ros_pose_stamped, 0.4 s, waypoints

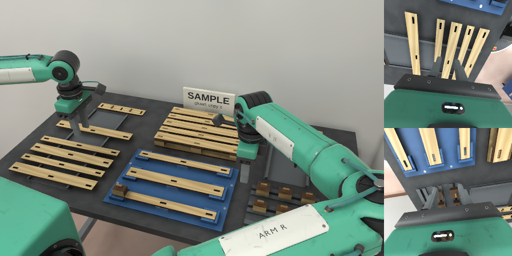R 596 -306 92, -1 0 -100, 99 11 -1, 50. L 542 205 128, 0 0 -100, -99 -11 0, 34. Base. Camera -54 -440 731, 73 33 -60, 40 -91 -1
right_pose: {position: {x: 0.5962, y: -0.3064, z: 0.0918}, orientation: {x: -0.667, y: -0.745, z: 0.002, w: 0.002}}
right_gripper: {position: 0.0498}
left_pose: {position: {x: 0.5416, y: 0.2049, z: 0.1277}, orientation: {x: 0.745, y: -0.667, z: 0.003, w: 0.000}}
left_gripper: {position: 0.0338}
base: {forward: 0.0000, left: 0.0000, turn_left: 0.000}

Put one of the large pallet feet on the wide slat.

right_pose: {position: {x: 0.6201, y: -0.3562, z: 0.0654}, orientation: {x: -0.664, y: -0.747, z: 0.003, w: 0.005}}
left_pose: {position: {x: 0.5418, y: 0.2051, z: 0.1281}, orientation: {x: 0.746, y: -0.666, z: 0.001, w: 0.002}}
base: {forward: 0.0001, left: 0.0006, turn_left: 0.000}
